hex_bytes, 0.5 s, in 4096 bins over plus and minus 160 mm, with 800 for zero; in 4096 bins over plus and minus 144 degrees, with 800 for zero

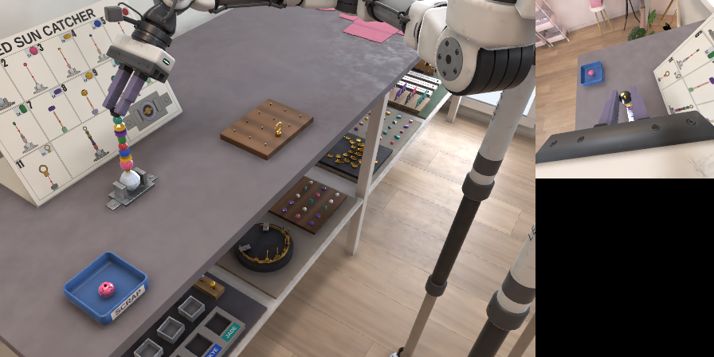R -258 492 767, -43 67 -61, -81 1 59, 21. Camera 696, 2 65 76, 100 -3 0

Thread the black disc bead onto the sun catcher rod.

7EE801813800800800B19
